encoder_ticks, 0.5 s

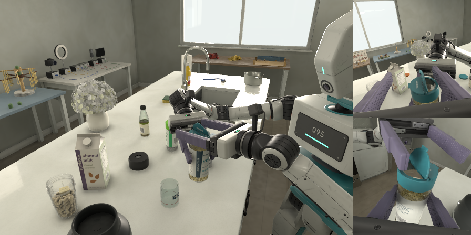R joints 76 28 -44 71 -67 80 -48, 568 -25 271, 2 91 -42, 100 -3 0, 64. L joints 81 33 -54 93 -82 40 -13, 591 -33 369, 42 -89 -14, -90 -43 -1, 96. Torso joints 373. Base. Camera 818 550 686, -26 -87 -41, -96 30 -1
2917,2363,1551,2852,1291,2954,1504,64,2971,2427,1430,3102,1114,2503,1897,96,373,0,0,2048

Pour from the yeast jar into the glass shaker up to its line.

2918,2363,1552,2854,1291,2954,1504,53,2974,2411,1446,3050,1146,2526,1849,96,373,0,0,2048
